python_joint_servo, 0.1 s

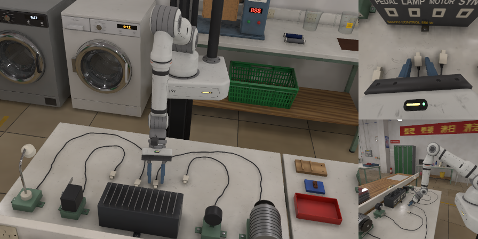R joints 14 55 122 -14 -36 2, 594 -96 18, 62 0 -78, -1 -100 0, 36. Torso joints 594. Camera 1617 -79 998, -82 4 -56, 1 100 6
arm.servo_j([0.237, 0.967, 2.126, -0.245, -0.624, 0.026])
arm.gripper.move(0.036)
torso.move(0.594)

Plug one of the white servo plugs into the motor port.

arm.servo_j([0.234, 0.967, 2.125, -0.235, -0.623, 0.026])
arm.gripper.move(0.001)
